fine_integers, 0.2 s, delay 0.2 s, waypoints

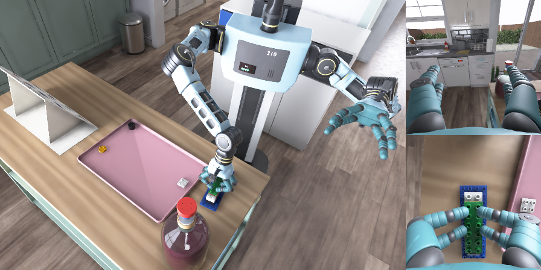R 556 -17 831, 26 -2 -96, -11 -99 0, 10, tips 19 -14 107, 19 12 107, -19 18 109, -19 -18 109. L 528 293 1214, 95 -30 -7, -30 -95 -6, 112, tips 19 66 131, 19 -66 131, -19 -66 131, -19 66 131. Base. Camera 1054 49 1660, -65 -17 -74, -32 94 6
55589,-1735,83107,30984,-1739,4189,1005,1857,-1378,10711,1857,1247,10680,-1857,1794,10877,-1857,-1815,10916,52792,29279,121409,21467,-3935,20163,11170,1859,6611,13103,1857,-6613,13101,-1857,-6613,13101,-1857,6615,13101,0,0,0

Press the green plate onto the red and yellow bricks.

55589,-1724,81424,30921,-1802,4400,974,1857,-1366,10702,1857,1239,10689,-1857,1226,10594,-1857,-1222,10629,52841,29185,121419,21471,-3951,20171,11170,1858,6612,13103,1857,-6616,13100,-1857,-6616,13100,-1857,6616,13100,-13,1,0
